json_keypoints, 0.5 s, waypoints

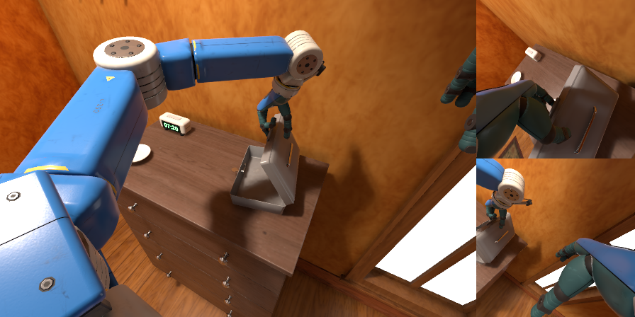R 455 -74 431, 0 0 -100, 100 0 0, 96, tips 15 -12 123, 21 106 124, 4 106 125. L 622 202 208, -5 -32 -95, -15 -94 32, 29, tips 15 -17 124, 15 -78 125, 6 -43 73. Camera 128 41 564, 65 38 -66, 50 -87 0
{"right": {"points": [455.6, -74.4, 551.5, 397.3, -74.3, 431.6, 513.3, -74.3, 431.3], "thumb": [15.0, -12.0, 123.1], "index": [21.2, 105.6, 124.3], "middle": [4.0, 106.3, 125.3]}, "left": {"points": [628.1, 239.7, 322.1, 618.2, 178.8, 216.3, 625.4, 224.6, 200.6], "thumb": [14.8, -16.6, 124.3], "index": [15.2, -77.7, 125.1], "middle": [6.2, -43.1, 73.1]}}

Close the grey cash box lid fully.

{"right": {"points": [454.6, -72.5, 551.8, 396.5, -72.6, 431.9, 512.5, -72.6, 431.8]}, "left": {"points": [636.0, 334.9, 252.8, 607.2, 244.6, 175.6, 614.0, 280.3, 145.7], "thumb": [15.3, -20.1, 124.3], "index": [15.0, -77.3, 125.1], "middle": [6.2, -43.2, 73.8]}}
